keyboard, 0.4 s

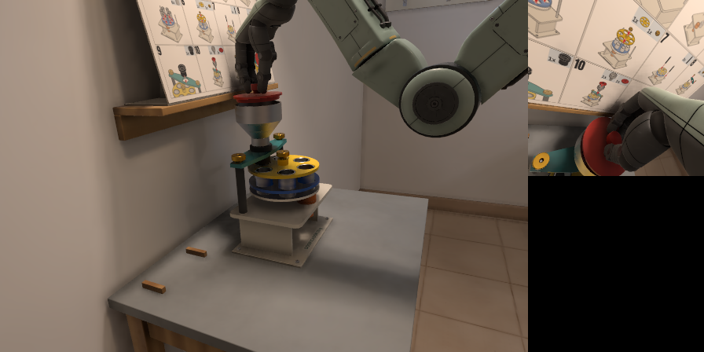R -17 51 744, 0 100 0, -52 0 86, 17, tips 20 38 148, 31 75 150, 8 74 150, -14 52 68. Camera 397, -2 32 95, 100 6 0

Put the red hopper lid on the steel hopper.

> d1 f2 s1 j1 x15
